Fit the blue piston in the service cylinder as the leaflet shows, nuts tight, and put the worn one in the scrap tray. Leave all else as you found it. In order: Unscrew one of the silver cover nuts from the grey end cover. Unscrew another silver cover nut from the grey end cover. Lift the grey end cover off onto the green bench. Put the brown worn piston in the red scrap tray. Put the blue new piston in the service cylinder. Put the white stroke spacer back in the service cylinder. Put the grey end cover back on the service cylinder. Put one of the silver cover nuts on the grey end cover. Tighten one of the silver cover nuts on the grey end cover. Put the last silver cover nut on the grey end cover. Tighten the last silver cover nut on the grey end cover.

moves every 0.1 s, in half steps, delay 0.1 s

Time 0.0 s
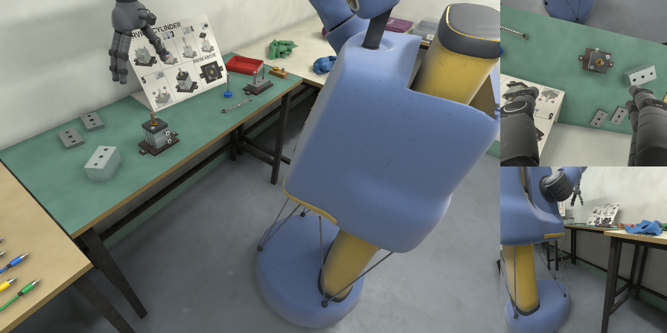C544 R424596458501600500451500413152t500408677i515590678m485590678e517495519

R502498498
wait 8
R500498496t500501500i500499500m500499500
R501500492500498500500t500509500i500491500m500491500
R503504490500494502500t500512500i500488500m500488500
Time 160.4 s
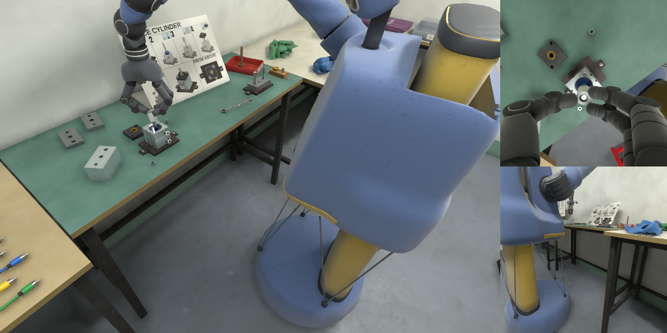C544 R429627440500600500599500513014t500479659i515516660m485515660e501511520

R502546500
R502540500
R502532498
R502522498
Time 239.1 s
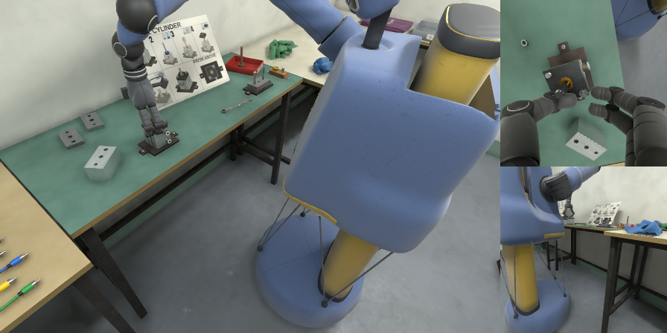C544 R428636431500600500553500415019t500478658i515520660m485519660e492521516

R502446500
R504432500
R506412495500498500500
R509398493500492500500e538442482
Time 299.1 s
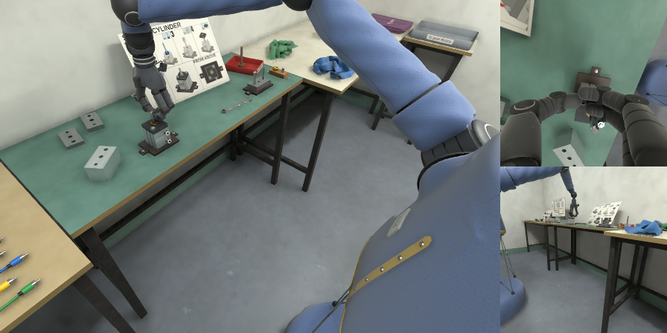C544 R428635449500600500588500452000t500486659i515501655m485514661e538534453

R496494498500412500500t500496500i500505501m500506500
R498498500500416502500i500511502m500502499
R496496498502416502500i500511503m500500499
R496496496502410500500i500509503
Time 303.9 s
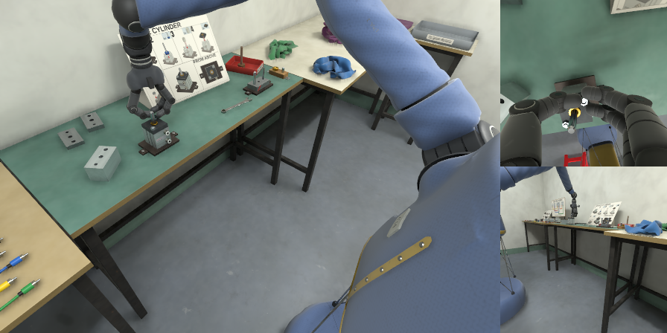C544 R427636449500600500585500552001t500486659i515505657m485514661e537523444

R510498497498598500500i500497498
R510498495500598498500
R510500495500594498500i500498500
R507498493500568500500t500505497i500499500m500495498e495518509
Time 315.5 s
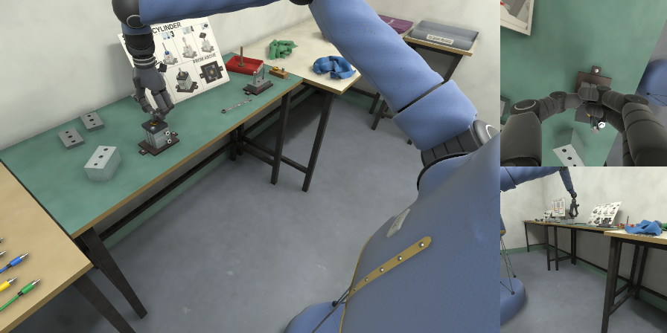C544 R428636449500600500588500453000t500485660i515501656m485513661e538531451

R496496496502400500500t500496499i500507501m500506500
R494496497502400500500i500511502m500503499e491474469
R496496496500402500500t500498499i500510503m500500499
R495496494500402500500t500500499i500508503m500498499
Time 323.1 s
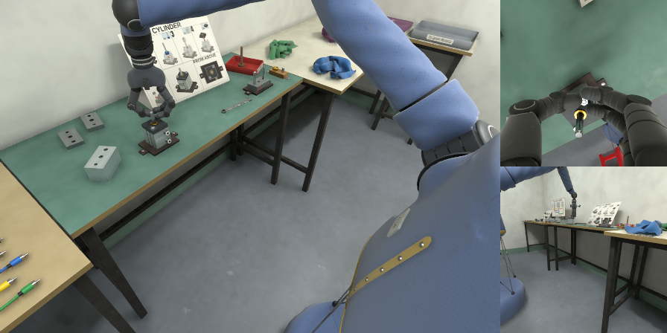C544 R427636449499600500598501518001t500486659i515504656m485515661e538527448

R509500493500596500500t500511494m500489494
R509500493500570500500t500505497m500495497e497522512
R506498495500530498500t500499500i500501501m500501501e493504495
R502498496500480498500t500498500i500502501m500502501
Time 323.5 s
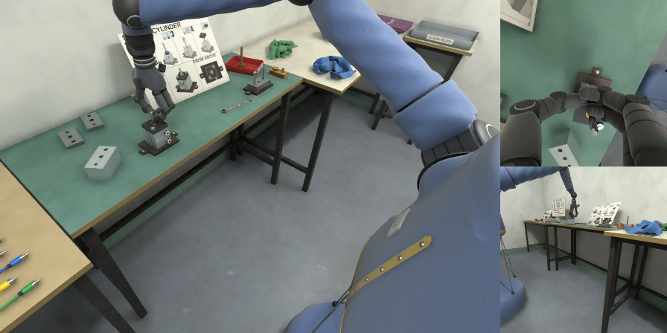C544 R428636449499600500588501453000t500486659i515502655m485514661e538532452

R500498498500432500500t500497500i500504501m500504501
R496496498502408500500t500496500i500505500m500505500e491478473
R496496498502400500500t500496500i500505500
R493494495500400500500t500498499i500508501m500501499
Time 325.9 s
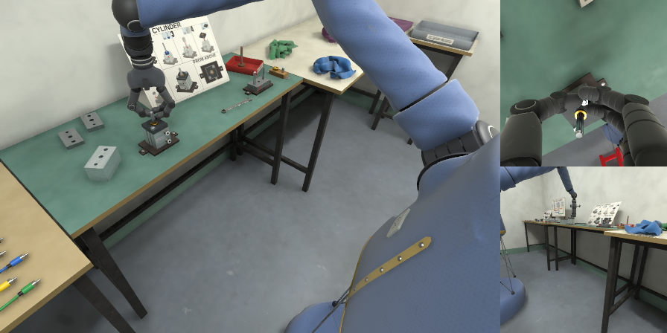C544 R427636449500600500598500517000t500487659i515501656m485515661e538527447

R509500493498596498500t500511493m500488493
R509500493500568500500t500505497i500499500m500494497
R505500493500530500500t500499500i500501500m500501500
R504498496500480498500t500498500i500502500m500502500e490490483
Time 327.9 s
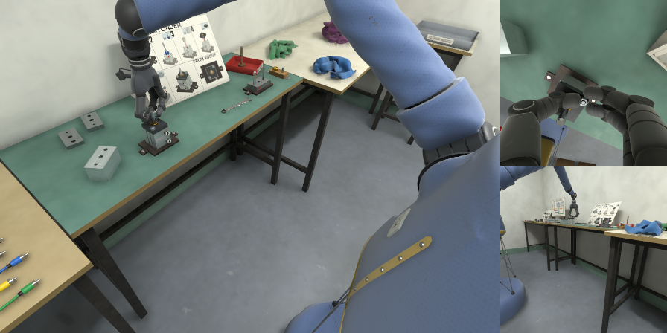C544 R426637448501600500520500598004t500485659i515508658m485515660e536515434

R502496502500570500500m500493497
R504498504500592500500t500507496i500499500m500492496
R506498503500598500500t500508495i500498499m500492496
R506498503500598500500t500509494i500497499m500491495
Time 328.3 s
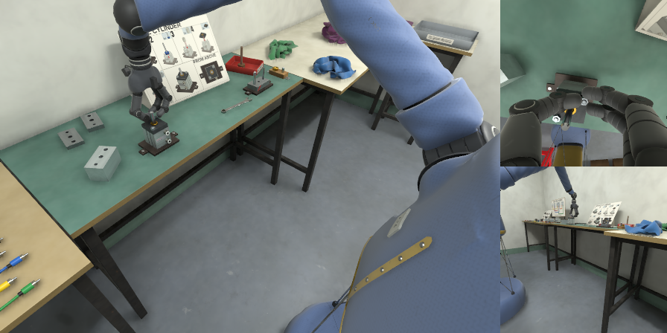C544 R426637448500600500560500580002t500486659i515506657m485514661e536519439

R506498501500598500500t500510493i500497498m500490495
R508498501500598500500t500511492i500497498m500489494
R510498499500596500500
R510500499500598500500t500513492i500497499m500488494
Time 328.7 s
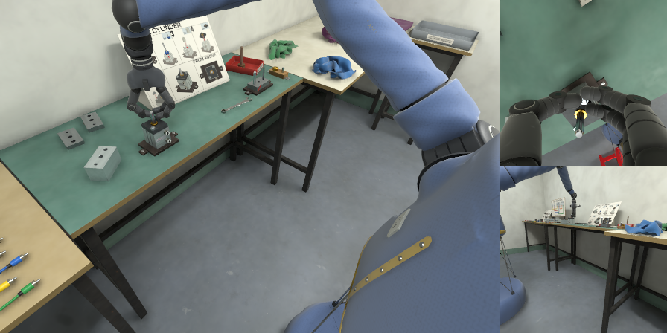C544 R427637449500600500598500518000t500486659i515503656m485514660e537526447

R510500497498598500500t500512493i500498500m500489495
R510498497498572498500t500505497i500500501m500495498e495526513
R508498497500532498500t500501500i500501500m500499500
R504498498502480498500t500499500i500503500m500502500
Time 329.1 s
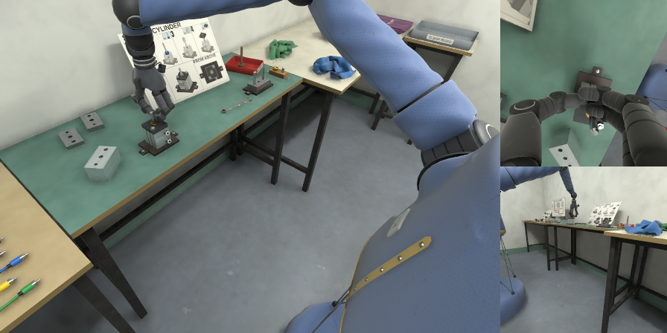C544 R428636449500600500588500453000t500486659i515501656m485513661e538532452

R500498498500430500500t500497500i500504500m500503500
R498498498500406500500t500496499i500505500m500505500
R496496498502400500500t500496499i500505500e489474469
R493494495502400500500t500498499i500509502m500501499
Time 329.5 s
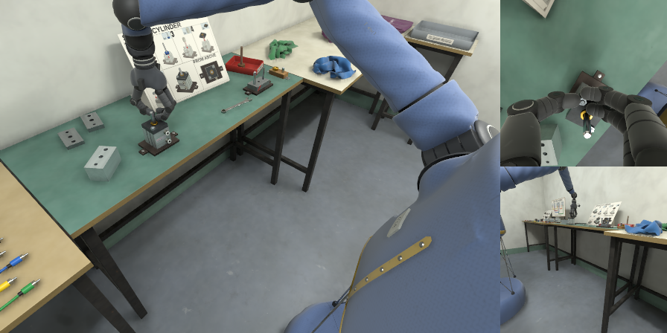C544 R428637449500600500600500491005t500483659i515505656m485516661e538529449

R493496495500400500500i500509504
R496498496500402500500t500501500i500508504
R495496494500402502500t500504500i500502503m500498500
R497496492500402502500t500507500i500497501m500495500
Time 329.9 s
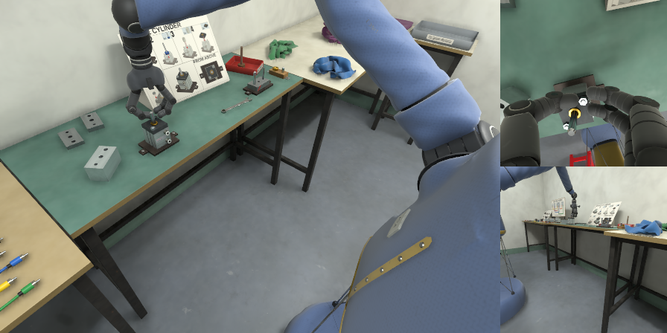C544 R427637449501600500578500563013t500481659i515514659m485517660e536522442

R497496492502404500500
R499498494502432500500t500505500i500495500m500495500
R500498496500472500500t500499500i500495500m500499500
Ri500495500
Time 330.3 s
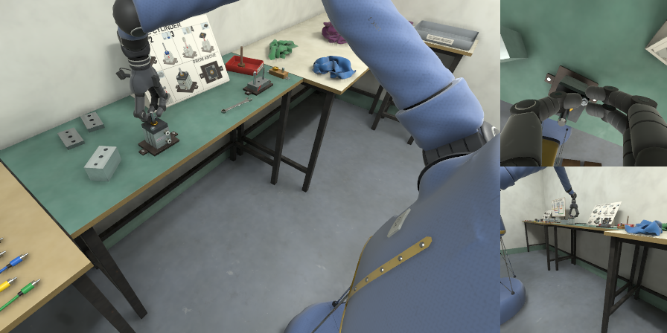C544 R426637448501600500523500597004t500486659i515512660m485514661e536517435

R502498498t500503497i500499499m500496498
Rt500508495i500497497m500493496
Rt500509495i500497497m500493496
Rt500508496i500498499m500493497
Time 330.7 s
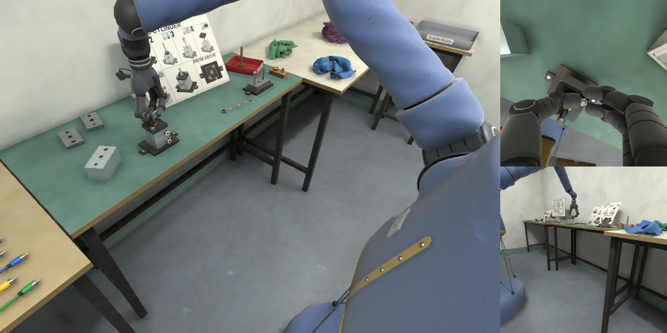C544 R426637448501600500520500598003t500486659i515508659m485514660e536516435

hold
Rm500492496
R502496498t500508495i500499499m500491495
Rt500509494i500498499m500490495
Rt500510493i500497498m500489494
R502496498500512502500t500512492i500496498m500487493
R504496500500552502500
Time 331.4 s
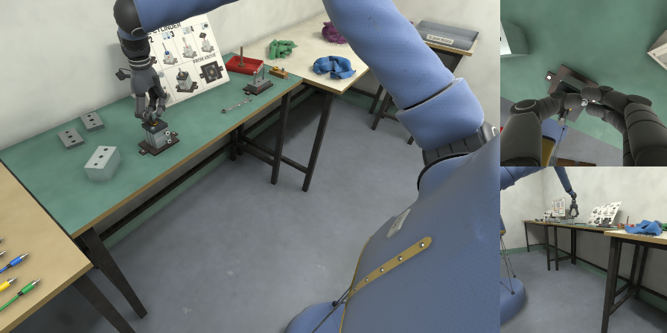C544 R426637448501600500521500598000t500487659i515504657m485514661e536516435

R506496503500586500500t500512492m500486493
R506498503498600500500t500513492i500498500
R508498501498604500500
R510498501500602500500
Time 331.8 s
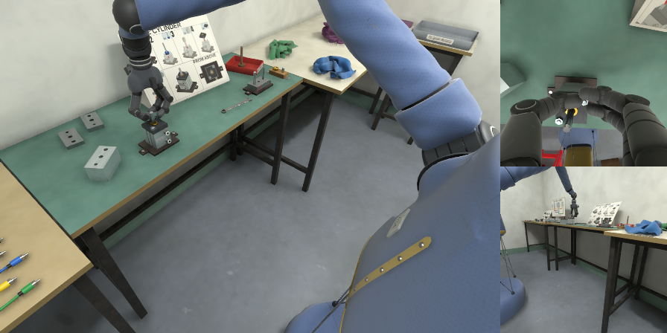C544 R426637449500600500569500573000t500487659i515502656m485515661e537521442

R510498499500602498500
R512498497498604498500
R511498495500592500500t500509494m500490495
R510498495500554500500t500502499i500500499m500498499
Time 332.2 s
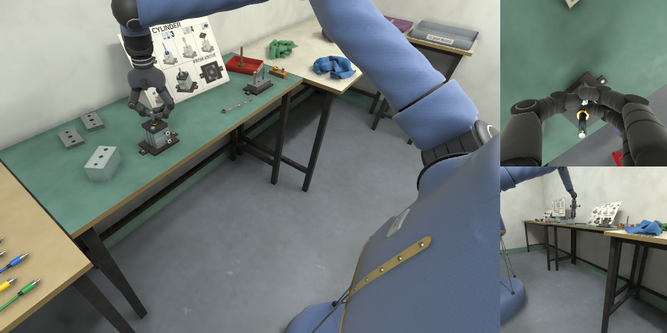C544 R427636449500600500600500502000t500487660i515501656m485514661e538529449

R506498495500508498500t500499500i500501500m500501500e491500491
R502498496500454498500t500498499i500503500m500504500e489480473
R498496496502416500500t500497499i500504500m500506500
R496496496502400500500t500497499i500506501m500506500
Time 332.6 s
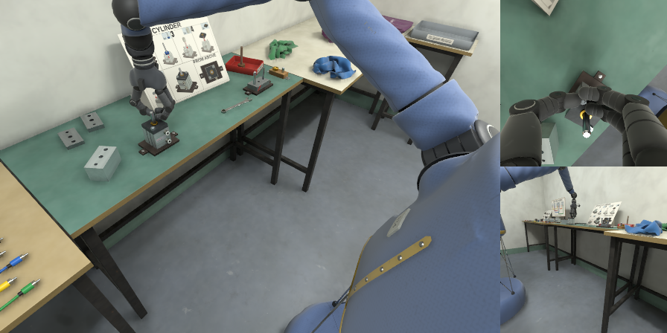C544 R428636449500600500600500494001t500484660i515502656m485514661e538528448

R493496495500396500500t500496499i500511502m500503499
R493496495500396500500t500498499i500511503m500499499
R495496494502396500500t500507499i500499503m500494499
R497496492502398500500t500507500i500498503e492470463
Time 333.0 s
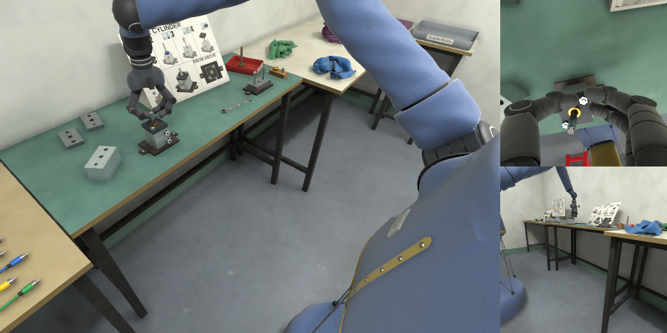C544 R427637449500600500574500567013t500481659i515512658m485519661e537522442

R499498492500408500500t500506500i500497501m500495500e492474467
R500496496500448500500t500501500i500496500m500495500
R500498498500484502500t500502498i500498499m500497499
Rt500507495i500495497m500494496
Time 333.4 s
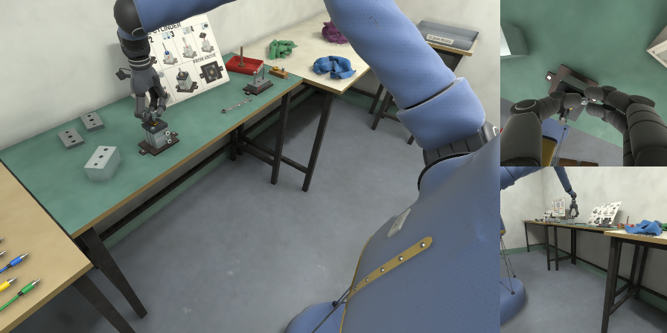C544 R426636448501600500521500598004t500486660i515510660m485515661e535515434

Rt500511492i500493495m500491494
R500498498500508500500t500514490i500491494m500488492
R502498500500530500500t500516489i500492495m500486491e493538531
R502498502500554500500m500485491e494564557
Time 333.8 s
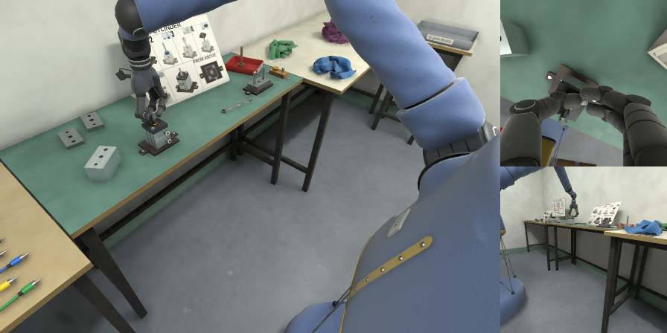C544 R426637447500600500522500597000t500487658i515502656m485515661e536516435

R504498504500564500500t500517489i500494497m500482490e494570559
R504498504500564500500
R504498504500564500500
R506498503500564500500t500517489i500494497m500482490e495522511
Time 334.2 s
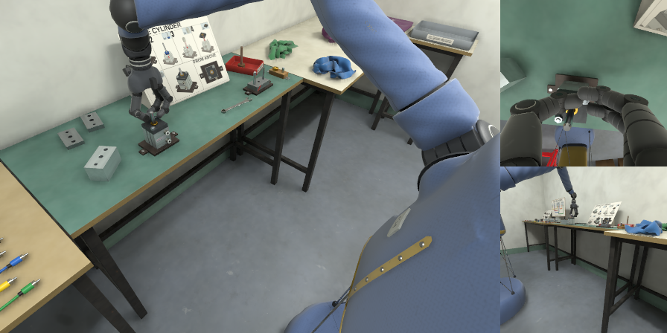C544 R426637448500600500561500579000t500488658i515500655m485515661e536527446

R506498503500566500500
R506498503500566500500m500482490
R508498503498566500500
R508500503498566498500
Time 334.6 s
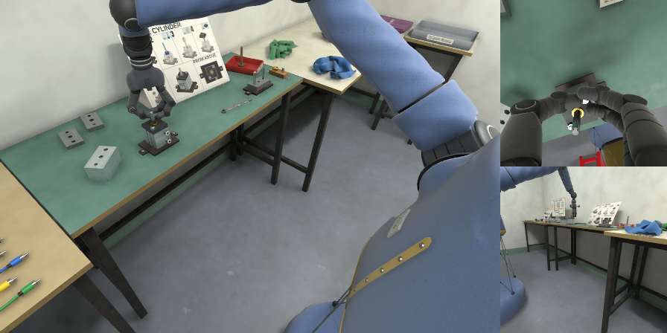C544 R427636448500600500591500541000t500487659i515499656m485515661e537530449

R508500503500566498500t500519488i500494497m500485492e494506499
R508498503502558500500t500518488e497494494
R508498503502534500500t500511492i500501499m500492495e498500498
R508500503500514500500t500499498i500513503m500502499
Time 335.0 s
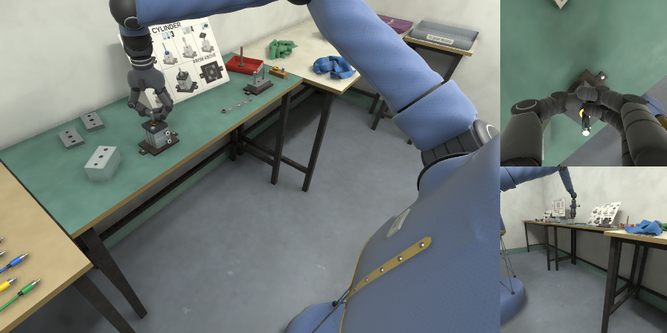C544 R427636448500600500600500495000t500488659i515499656m485511660e537531450

Rt500491501i500515503m500509500
Rt500490501i500516503m500511501
Rt500491501i500512502
Rt500497499m500504500
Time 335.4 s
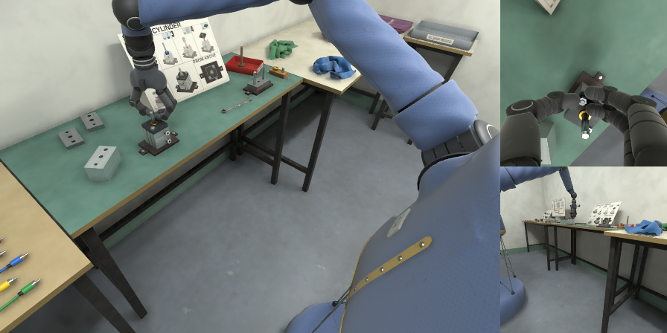C544 R428637449500600500599500489012t500481660i515513659m485517660e538531451

Rt500500499m500501500
Rm500499500
hold
R502496498
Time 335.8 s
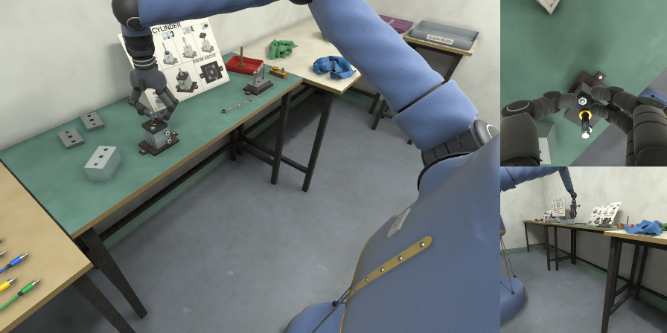C544 R428637449500600500599500489020t500478659i515520660m485520660e538531451

R502494498
hold
hold
hold
R502496498
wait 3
R498498498500466500500
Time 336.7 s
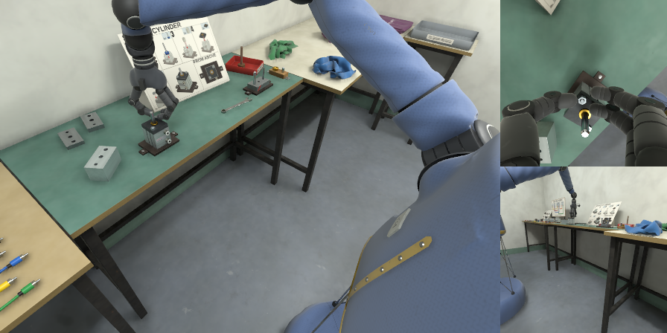C544 R428636449500600500599500489019t500478659i515520660m485520660e538531451

R494498501500430500500t500505498i500497499m500497499
R494496499502420500500t500503500i500497500m500497500
R496496496502428500500t500505497i500495498m500496498
R498498496500456500500t500500501i500499501m500499501
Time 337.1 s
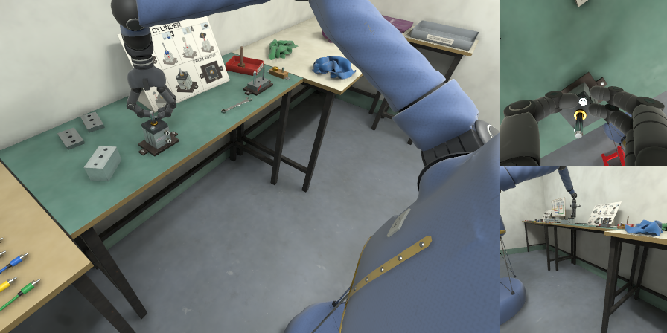C544 R427636449500600500595500531015t500481658i515518660m485518660e537528448

R500500498500486500500t500503499i500497499m500497499
Rt500501502i500498501m500498501
Rt500504501i500496501m500495501
Ri500496501m500496501
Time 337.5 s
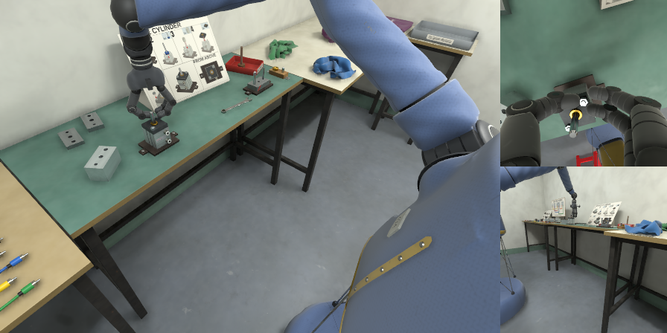C544 R427637449500600500587500549009t500483658i515515659m485515659e537527446

R502496498500500500500t500504500i500495500m500495500
Rt500499499i500495499m500499499
Rt500501499i500498500m500498499
Rt500508495i500496497m500493496
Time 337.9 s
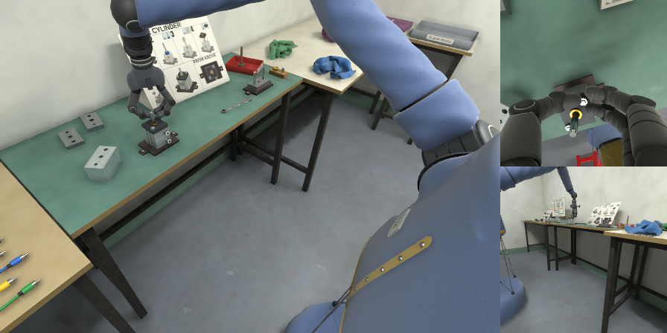C544 R427637449500600500587500549005t500485659i515510660m485513661e537527446

Rt500514492i500492495m500488494
Rt500513492
R502498498500504500500t500513492i500494497m500487493
R504498498500524500500t500515490i500496498m500485491
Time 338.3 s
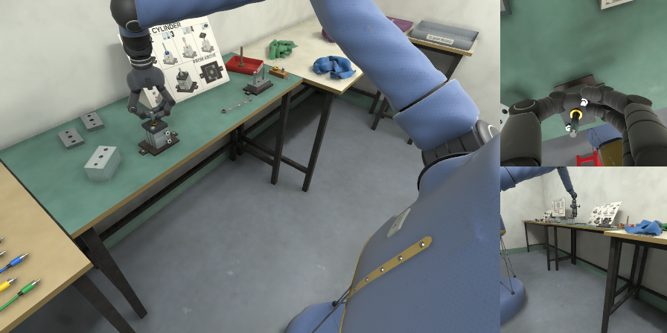C544 R427637449500600500587500549001t500486659i515503656m485514661e536527446

R506498499500546500500t500516489i500497498m500484490e497516510
R506498499500556500500t500517488i500497498m500483490
R506498497500558500500t500518488i500495498m500481490
R508498497500558500500
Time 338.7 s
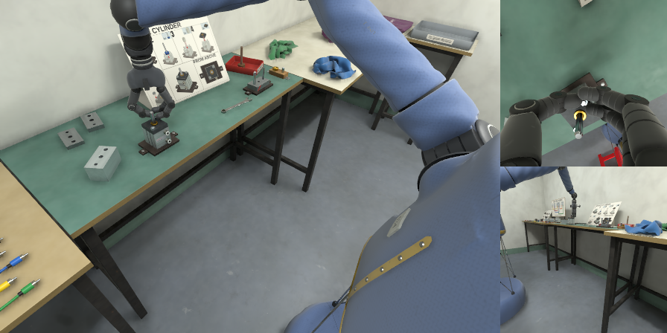C544 R427637449500600500598500522000t500486659i515501655m485514661e537529448

R508498497500554500500t500514491i500497498m500485492
R506498499500534500500t500505497i500500499m500495497
Rt500499500i500502500m500501500
Rt500498500i500503500m500502500
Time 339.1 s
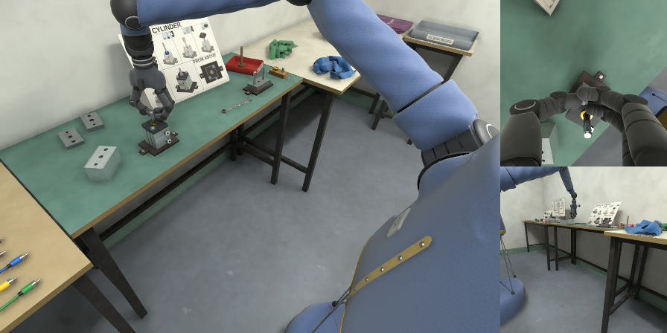C544 R428636449500600500599500486000t500486659i515500655m485514662e537532451

Rt500496500i500504500m500504500
Rt500495499i500505500m500505499
Rt500493499i500514503m500506499
Rt500495500i500514504m500504499
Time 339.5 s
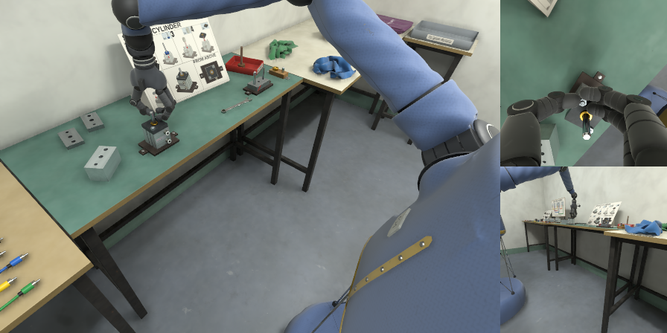C544 R428637450500600500599500485006t500483659i515504655m485517662e538532451

Rt500498500i500512504m500502499
Rm500500499
Ri500503502
Ri500502501
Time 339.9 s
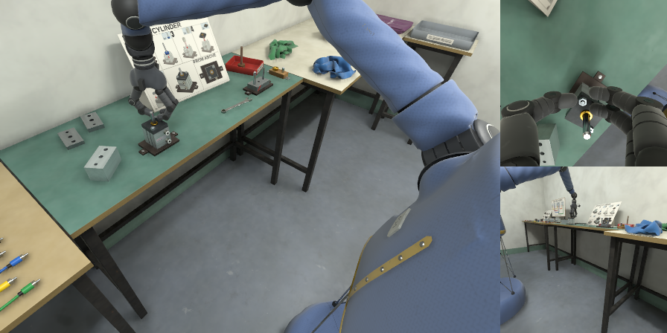C544 R428637449500600500599500485018t500478659i515518659m485520660e538532451

hold
hold
R502494496
hold
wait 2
